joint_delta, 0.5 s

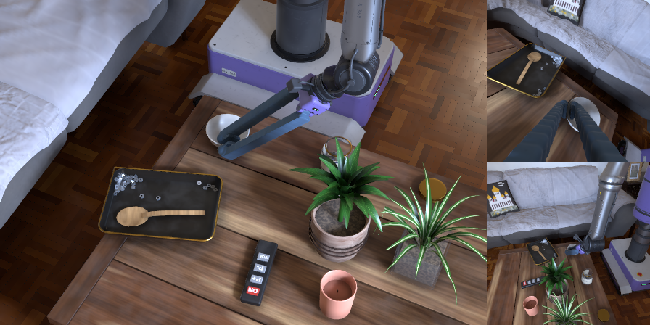R joints 61 85 85 -68 47 -32, 88 -682 44, -66 -19 -72, -49 84 23, 6. Torso joints 191. Camera 649 -1712 1427, -28 56 -78, 90 43 -2

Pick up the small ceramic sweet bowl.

R477455544500502490494
